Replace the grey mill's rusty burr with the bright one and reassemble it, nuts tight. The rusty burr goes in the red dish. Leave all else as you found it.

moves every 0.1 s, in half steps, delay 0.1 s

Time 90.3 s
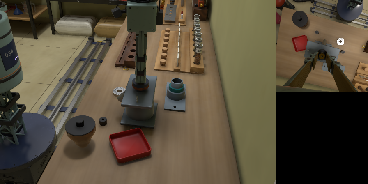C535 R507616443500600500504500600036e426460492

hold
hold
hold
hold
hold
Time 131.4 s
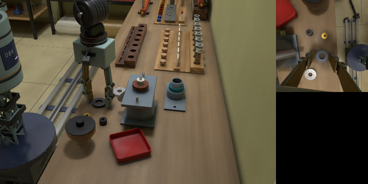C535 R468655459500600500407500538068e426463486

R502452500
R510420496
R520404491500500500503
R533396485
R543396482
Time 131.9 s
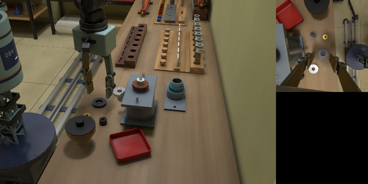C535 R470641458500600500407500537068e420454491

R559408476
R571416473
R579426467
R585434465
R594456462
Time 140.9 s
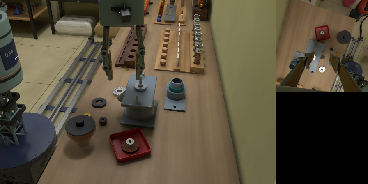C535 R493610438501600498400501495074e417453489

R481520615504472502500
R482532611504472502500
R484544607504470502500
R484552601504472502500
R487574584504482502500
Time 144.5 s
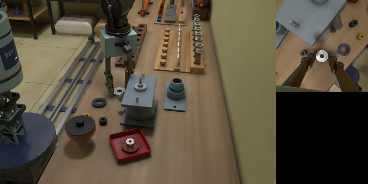C535 R487654478500600500406500465054e436465501

R511400484500486500500
R515390477500482500500
R517390471500482500500
R528402455500484500500
R536414439500484502500
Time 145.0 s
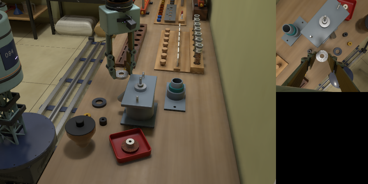C535 R489629473501600500411501454054e424451505

R545432424500482502500
R549444414500482500500
R554460410500482498500
R554476412498484498500
R543498430496486498500
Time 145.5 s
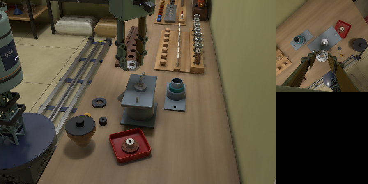C535 R500611454499600501419500441054e422452498

R528514453496490498500
R513514478
hold
R500500500
R500500500
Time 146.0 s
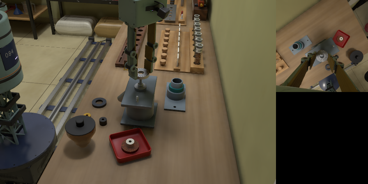C535 R507612443500600501424500435054e425459493

hold
hold
R500510500
R498522500
R498528500
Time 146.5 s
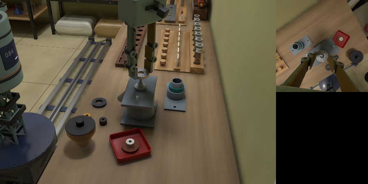C535 R507612443500600500424500435054e425459493

R498526502
R500526500
R502528500
R500526500
R500522500
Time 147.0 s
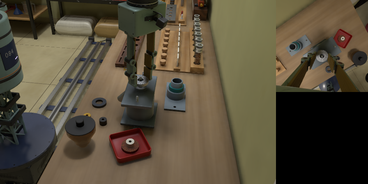C535 R507620443500600500424500435054e428462491

R500514500
hold
hold
R500502500500500500514
hold
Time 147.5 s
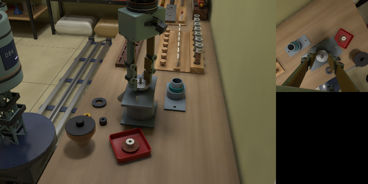C535 R507623443500600500424500435054e429463490

hold
hold
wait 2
R500480500
R500458498
R497438486
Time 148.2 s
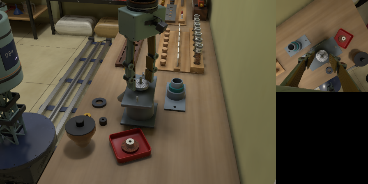C535 R507621443500600500424500435068e429463491

R493438468500500500472
R488460439
R485488417502504500500
R482516401
R480530397500504500500
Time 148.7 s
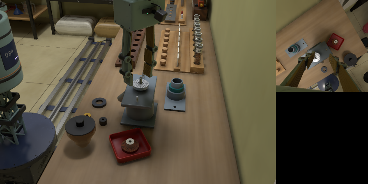C535 R504611430500600501423501436068e423460487

R480536397496504500500
R480544403496504500500
R483562419496504500500
R488582437
R494596460496504500500
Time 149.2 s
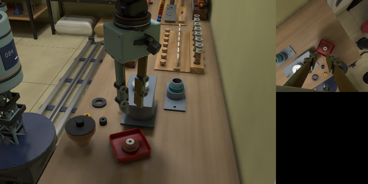C535 R499623406499600502421501439040e424473470

R495596476496504498500
R498578488
R498556496496502498500
R500526500
hold
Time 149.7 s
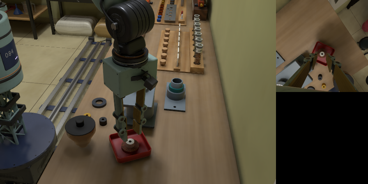C535 R498642402500600501419500441040e428485463

R500500500
hold
hold
hold
R500522500
R500542500
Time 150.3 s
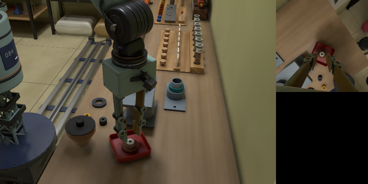C535 R498642402500600500419500441040e428485463

R500548500
R500532500
R500516500
hold
hold
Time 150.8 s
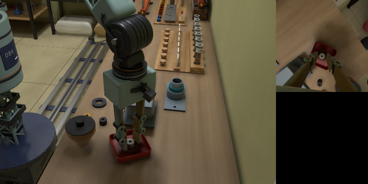C535 R498651402500600500419500441040e430490461

R500498500500500500477
hold
hold
hold
hold
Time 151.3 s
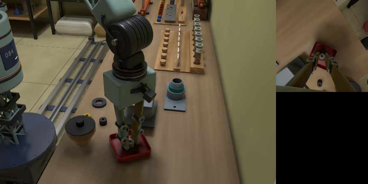C535 R498651402500600500419500441025e430490461

hold
hold
R500500500500500500490
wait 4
R500478500
R502452502
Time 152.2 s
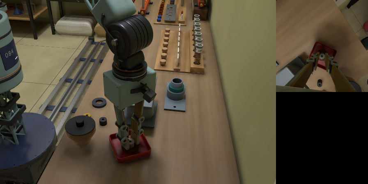C535 R498651402500600500419500441025e430490461

R502420510
R505406522
R507396536500496502500
R510396548502492502500
R512410561502490502500
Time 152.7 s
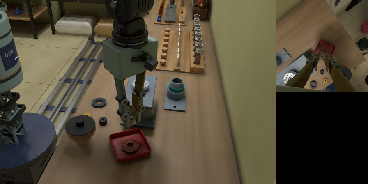C535 R499629407501600499420500439025e426477468

R513424571502488502500
R517444587502488502500
R520456599502490502500
R522466605502490502500
R520474601504490502500
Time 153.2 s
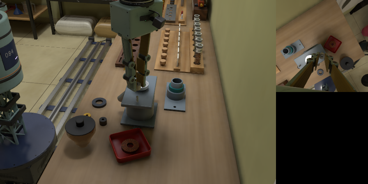C535 R504612428501600499426500432025e423462483

R515490579504490502500
R510504554
R507508526
hold
hold
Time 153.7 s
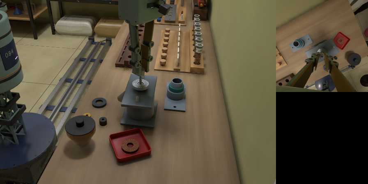C535 R507611444499600500430499428025e425458493

hold
R500508500
R500516500
R500520500
R500514500
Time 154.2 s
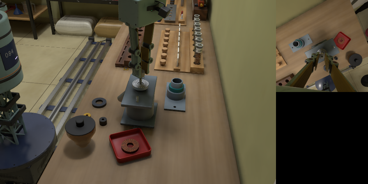C535 R507613443500600500430500428025e425458493

R500508500
hold
R498500500500498500500
hold
hold
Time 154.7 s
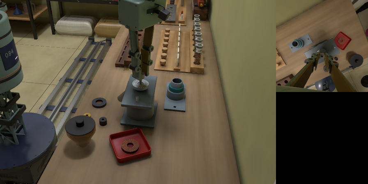C535 R507614443500600500431500428025e426459492

R500514500
R500526502
R500532500
R500526500
R500516500
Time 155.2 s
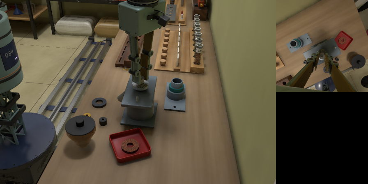C535 R506619443499600500431500428025e427461491

hold
hold
R500500500500500500511
hold
hold
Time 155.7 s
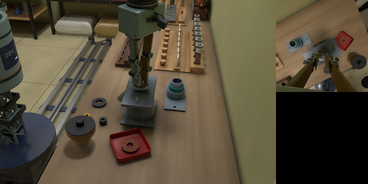C535 R506620443500600500431500428025e428462491

hold
hold
hold
R500476500
R498454502500502500500
R480446509
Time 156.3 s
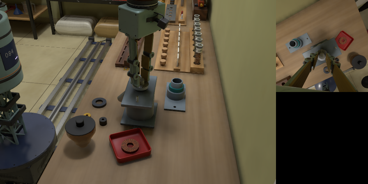C535 R506619443500600500431500428036e427461491

R459464516500502500536
R433498525
R415530535
R408558536
R410568536
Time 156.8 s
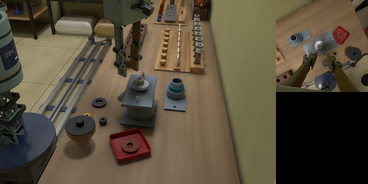C535 R494614448501600500430500429052e419451495

R421578531
R429590529502502502500
R439596526
R445592522500502502500
R457574516
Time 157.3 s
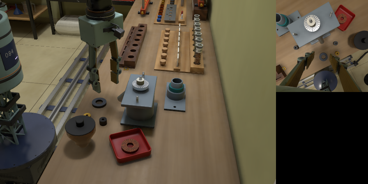C535 R474635456501600500429501429072e419453492

R471552513
R484526507
hold
hold
hold
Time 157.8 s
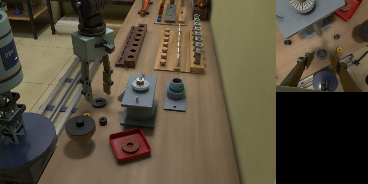C535 R467648459500600500429500430072e422458489

R502518500
R502534500
R502540500
R500528502
R500514500
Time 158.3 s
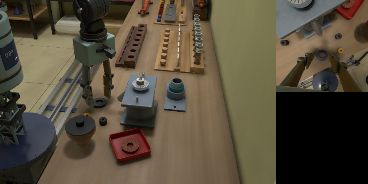C535 R468653459500600500429500430072e425462487

hold
hold
R500500500500500500460
R500500500500500500460
R500500500500500500460
